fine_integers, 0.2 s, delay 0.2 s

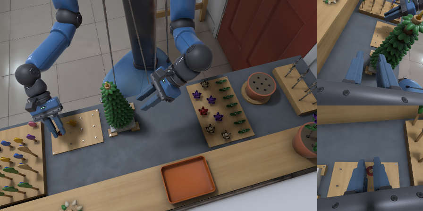R 640 -165 99, 63 40 -67, 54 -84 0, 17. L 550 140 233, 40 -69 -60, -87 -50 0, 28. Base. Camera 867 241 883, -43 -7 -90, -12 99 -2
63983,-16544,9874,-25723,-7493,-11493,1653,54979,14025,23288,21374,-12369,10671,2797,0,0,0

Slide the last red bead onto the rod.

60395,-11321,17217,-25193,-8478,-11250,0,54970,14043,23294,21375,-12368,10672,2797,0,2,-1
